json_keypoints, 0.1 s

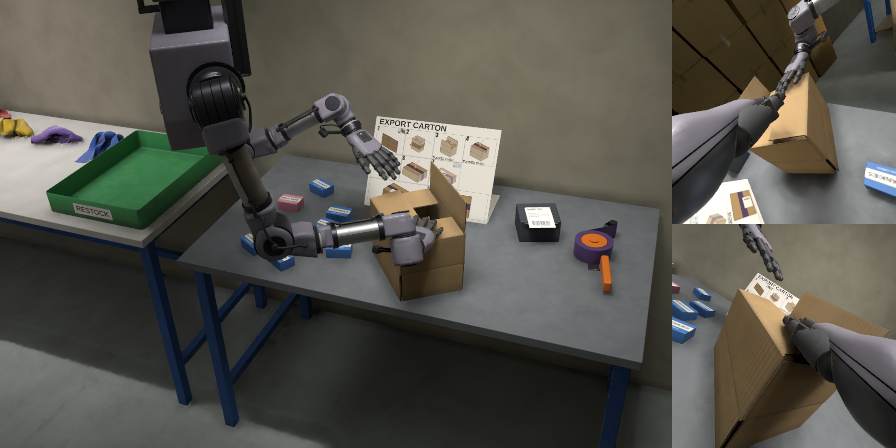R 488 -110 923, 10 41 -90, 49 77 41, 30, tips 55 104 74, 31 146 93, 5 152 103, -20 146 96, -44 121 87. L 429 179 1013, 7 -14 -99, -51 85 -16, 30, tips 56 -104 74, 30 -143 97, 5 -153 102, -20 -145 98, -44 -122 85. Base. Camera 90 -1662 2043, 11 84 -54, 98 -17 -7
{"right": {"points": [475.7, -159.8, 1031.0, 475.9, -129.3, 912.3, 500.0, -90.8, 932.7], "thumb": [55.3, 103.9, 74.1], "index": [30.6, 145.7, 93.2], "middle": [5.0, 151.7, 103.0], "ring": [-20.2, 145.6, 95.6], "little": [-44.1, 121.3, 86.6]}, "left": {"points": [419.9, 196.4, 1131.8, 416.2, 200.4, 1009.4, 441.4, 158.4, 1017.3], "thumb": [55.7, -103.7, 74.2], "index": [30.3, -143.4, 97.0], "middle": [5.0, -153.2, 102.4], "ring": [-20.1, -144.7, 97.7], "little": [-44.2, -121.7, 85.0]}, "base": [0.0, 0.0, 0.000]}

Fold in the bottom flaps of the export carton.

{"right": {"points": [476.5, -157.5, 1023.2, 473.9, -128.4, 904.5, 497.2, -91.8, 922.2], "index": [29.6, 139.7, 100.2], "middle": [5.0, 151.5, 103.1], "ring": [-20.1, 145.4, 96.9], "little": [-44.1, 122.3, 84.6]}, "left": {"points": [405.2, 179.3, 1110.5, 398.6, 188.6, 988.5, 426.8, 148.1, 994.0], "index": [30.2, -142.7, 96.5], "ring": [-20.1, -144.6, 98.1], "little": [-44.4, -121.6, 85.0]}, "base": [0.0, 0.2, 0.000]}
